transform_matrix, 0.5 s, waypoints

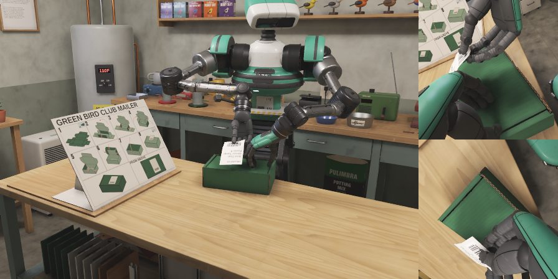R 487 -36 150, 95 8 -30, -30 -2 -95, 0, tips 15 42 124, 20 53 125, 4 52 125, -12 48 122, -28 50 109. L 503 66 90, -16 -2 -99, 1 100 -2, 36, tips 15 -21 124, 21 -72 125, 4 -71 125, -13 -74 122, -27 -75 109. Base. Camera 1717 240 522, -92 -28 -28, -29 96 0
right matrix: 0.087 -0.302 0.949 0.487 -0.996 -0.023 0.084 -0.036 -0.004 -0.953 -0.303 0.150; gripper: 0.000; thumb: 0.015 0.042 0.124; index: 0.020 0.053 0.125; middle: 0.004 0.052 0.125; ring: -0.012 0.048 0.122; little: -0.028 0.050 0.109
left matrix: -0.987 0.009 -0.158 0.503 0.011 1.000 -0.016 0.066 0.158 -0.017 -0.987 0.090; gripper: 0.036; thumb: 0.015 -0.021 0.124; index: 0.021 -0.072 0.125; middle: 0.004 -0.071 0.125; ring: -0.013 -0.074 0.122; little: -0.027 -0.075 0.109
base: 0.000 0.000 0.000

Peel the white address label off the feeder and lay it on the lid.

right matrix: 0.087 -0.303 0.949 0.478 -0.996 -0.023 0.084 -0.035 -0.004 -0.953 -0.304 0.143; gripper: 0.001; thumb: 0.016 0.054 0.119; index: 0.021 0.046 0.122; middle: 0.004 0.047 0.123
left matrix: -0.986 0.007 -0.168 0.503 0.008 1.000 -0.004 0.067 0.168 -0.006 -0.986 0.084; gripper: 0.041; index: 0.021 -0.073 0.125; middle: 0.003 -0.081 0.128; ring: -0.012 -0.073 0.122
